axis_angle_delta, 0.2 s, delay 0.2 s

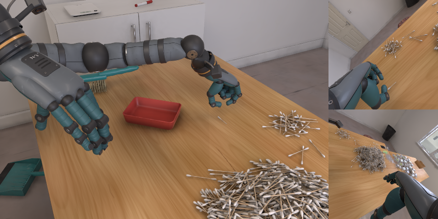R 375 74 244, 0 0 -100, 100 0 0, 96, tips 15 -12 123, 21 106 124, 4 106 125, -13 107 122, -28 104 102. L 566 519 51, -1 0 -100, -79 -61 0, 6, tips 17 -32 106, 18 -63 108, 6 -43 74, -10 -40 66, -22 -39 60. Camera 629 -227 524, -26 79 -55, 95 31 -1

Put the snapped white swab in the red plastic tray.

right position: 0.0 0.0 0.0; rotation: 0.73 -0.69 -0.05 0.1
left position: 0.1 0.1 -1.3; rotation: -0.52 -0.49 -0.70 0.7; gripper: 0.6; thumb: 0.0 0.0 0.0; index: 0.0 0.0 0.0; middle: 0.0 0.0 -0.1; ring: 0.0 0.0 0.0; little: 0.1 0.0 0.0
